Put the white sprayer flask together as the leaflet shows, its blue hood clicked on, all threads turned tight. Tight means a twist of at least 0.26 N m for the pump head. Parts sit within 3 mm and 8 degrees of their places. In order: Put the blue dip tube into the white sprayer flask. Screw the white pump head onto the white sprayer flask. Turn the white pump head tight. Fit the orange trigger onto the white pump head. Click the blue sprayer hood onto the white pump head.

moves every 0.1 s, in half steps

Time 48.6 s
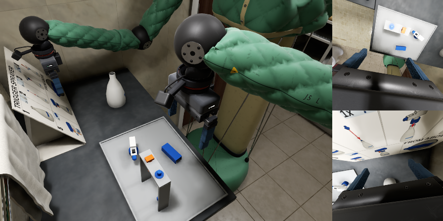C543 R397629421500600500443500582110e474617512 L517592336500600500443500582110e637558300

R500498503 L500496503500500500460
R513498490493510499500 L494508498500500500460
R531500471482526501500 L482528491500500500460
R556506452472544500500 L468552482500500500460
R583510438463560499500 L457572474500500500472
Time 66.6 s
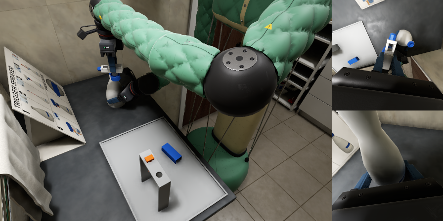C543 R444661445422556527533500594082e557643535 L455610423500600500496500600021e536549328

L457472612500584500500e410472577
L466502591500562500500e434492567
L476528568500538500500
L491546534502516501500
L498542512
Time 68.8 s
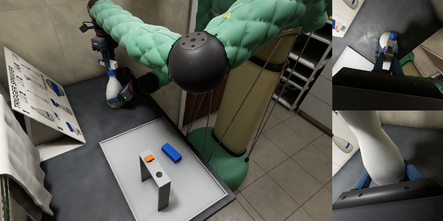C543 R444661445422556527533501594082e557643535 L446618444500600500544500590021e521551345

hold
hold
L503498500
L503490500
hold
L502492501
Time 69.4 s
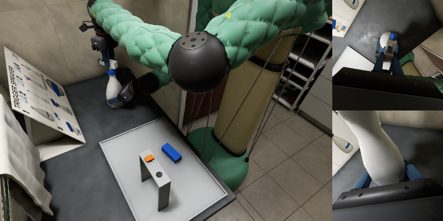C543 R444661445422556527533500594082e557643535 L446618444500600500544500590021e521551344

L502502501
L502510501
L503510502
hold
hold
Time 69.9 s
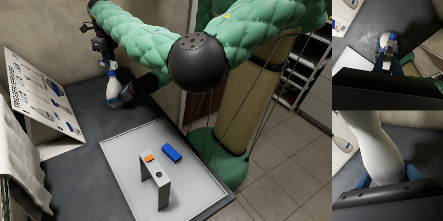C543 R444661445422556527533500594082e557643535 L446619445500600500544500590021e521551345

hold
L503492500
L501484498
L501484498
L504494498
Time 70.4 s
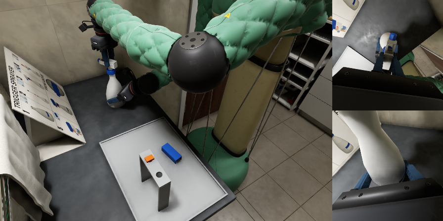C543 R444661445422556527533500594082e557643535 L446617445500600500544500590021e521551345

L504504498
L503512500
hold
hold
hold
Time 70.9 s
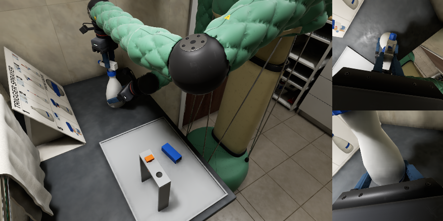C543 R444661445422556527533500594082e557643535 L446619444500600500544500590021e521552345

L503506500e499500502
L503514500500504500500
L502510501500524500500
L503502500499548502500
L503502500500576500500
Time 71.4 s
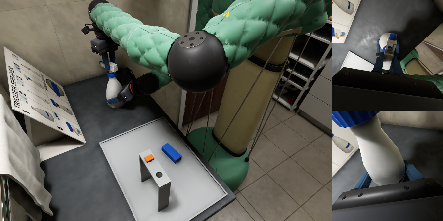C543 R444661445422556527533500594082e557643535 L446621445500600500555500584021e521550345

L501502498500596500500e488468498
L503502500500606500500
L503502500500612500500
L502502501499614502500e488468503
L503502500500614500500
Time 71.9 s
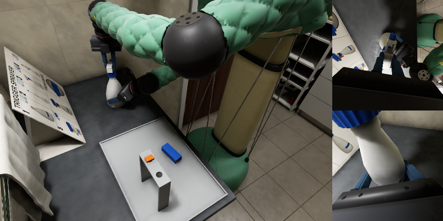C543 R444661445422556527533500594082e557643535 L446621445500600500600500497021e518541344

L503502500499612502500
L503502500499610502500e489472504
L503502500499614502500
L503502500499612502500
L503502500499614502500e489476507
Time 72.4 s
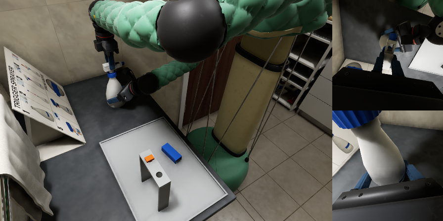C543 R444661445422556527533500594082e557643535 L447621445500600500548500412021e515533345

L503502500499614502500
L502502497500612500500
L502502497500610500500e492476504
L502502497499602502500
L503502500499588502500
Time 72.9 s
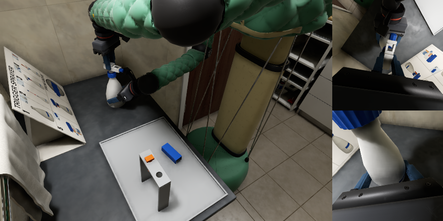C543 R444661445422556527533500594082e557644535 L447621445500600501451501413021e513526346

L503502500499566502500
L503502500499544502537
L503502500499526502500
hold
hold
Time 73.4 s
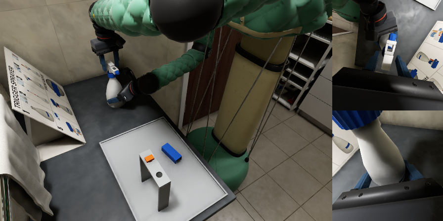C543 R444661445422556527533500594082e557644535 L447622444500600500422500437057e513525346

L503496500
hold
hold
hold
L503480500500476500500
L503464500500450500500e501494498
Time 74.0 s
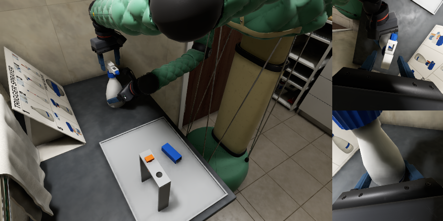C543 R444661445422556527533500594082e557644535 L447620444500600500431500428058e513524346

L503462500500424500500e502494497
L503470500500406500500e504502495
L503482500500396500500e505512494
L502490501500392500500
L503496500500390500500
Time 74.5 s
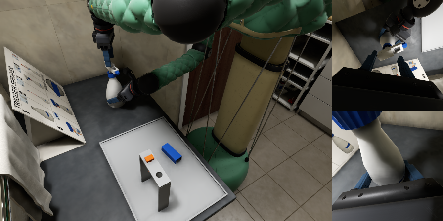C543 R444661445422556527533500594082e557644535 L447614445500600500515500401058e514525344

L503498500500390500500
L503498500500390500500e506526499
L503498500500390500500
L503496500499390502500
L503498500500390500500e507530501
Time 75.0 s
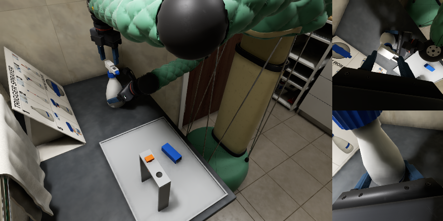C543 R444661445422556527533500594082e557643535 L447614444500600500593500463058e516531343

L503498500500390500500
L502498501500392500500
L504500501500390500500e506532502
L503498500500388500500
L503496500500388500500
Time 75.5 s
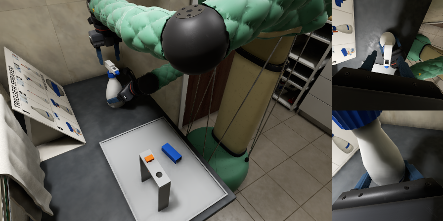C543 R444661445422556527533500594082e557643535 L446614445500600500585500553058e518539343

L503498500500390500500e508532503
L500496500499388502500
L503498500500392500500
L503498500500390500500
L503498500500390500500e511538506
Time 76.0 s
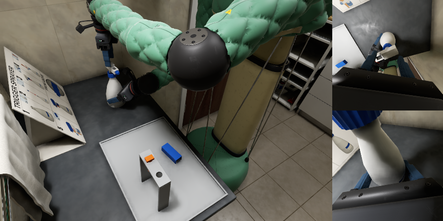C543 R444661445422556527533500594082e557643535 L446614445500600500488500599058e521549344

L502498501500390500500
L503498500500390500500
L503498500500392500500e513542510
L503498500499390502500
L504498501499390502500e513544513
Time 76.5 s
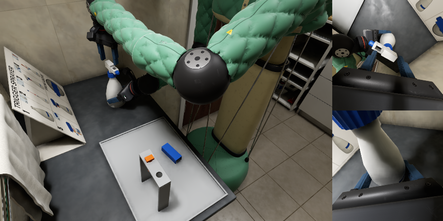C543 R444661445422556527533500594082e557643535 L446615444500600500408500540058e524560346

L502498501500394500500
L502504501500406500500
L503514500499422502500e514540514
L503524500499452502500e511526509
L503530500e508518506
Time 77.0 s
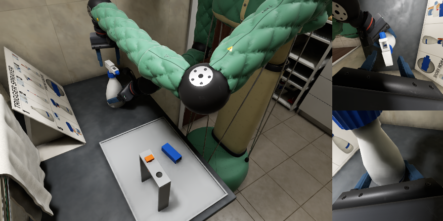C543 R444661445422556527533500594082e557643535 L446619444500600500404500474058e528571350

L503526500500498500500e505512504
L503514500500500500460
L503504500500500500460
L503500500500500500460
L503498500500502500460
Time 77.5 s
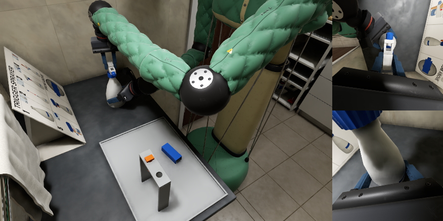C543 R444661445422556527533500594082e557643535 L446622444501600500404501473022e529572350

L503498500500502500490
L502498501502500501490
L502498501502500501490
L502498501500500500490
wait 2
L503498500
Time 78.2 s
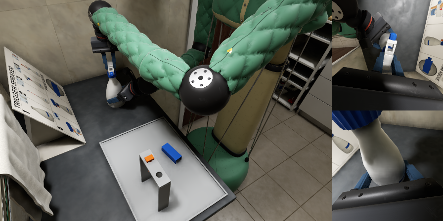C543 R444661446422556527533500594082e557643535 L446622445501600500404501474021e528572350

hold
hold
L503498500502524501500
L503498500502552501500
L502498501500576500500e486464489
L502498501500596500500
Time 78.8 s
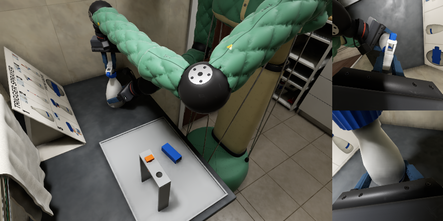C543 R444661446422556527533500594082e557643535 L446622445500600500400500508021e527568349

L502498501500608500500e483452486
L503498500500612500500
L503498500500616500500
L503498500500616500500e483454492
L503498500500612500500
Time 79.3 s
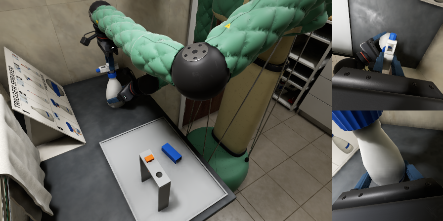C543 R444661446422556527533500594082e557643535 L446622445500600500448500585021e523555345

L503498500500612500500
L503498500500612500500e484460498
L501498498498614499500
L503498500498616499500
L503498500498616499500e488468503
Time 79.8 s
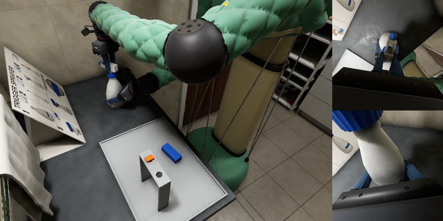C543 R444661446422556527533500594082e557643535 L446622445500600501558499581021e519545344

L503498500497612500500
L501498498497614500500e486466504
L501498498499614502500
L501498498499612502500e486466504
L503498500499614502500
